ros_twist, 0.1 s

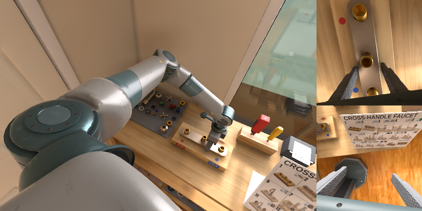R 431 -255 420, 0 0 -100, 0 -100 0, 127. L 576 149 63, 0 0 -100, 97 26 0, 65. Base. Head 47 48. Camera 110 57 820, 45 49 -75, 73 -68 0

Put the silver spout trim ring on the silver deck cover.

right_twist: {linear: {x: 0.120, y: -0.021, z: -0.044}, angular: {x: -0.21, y: 0.13, z: -0.61}}
right_gripper: {position: 0.094}
left_twist: {linear: {x: 0.000, y: 0.000, z: 0.000}, angular: {x: 0.00, y: 0.00, z: 0.00}}
left_gripper: {position: 0.065}
cmd_vel: {linear: {x: 0.000, y: 0.000}, angular: {z: 0.00}}
head: {pan: 0.00, tilt: 0.00}
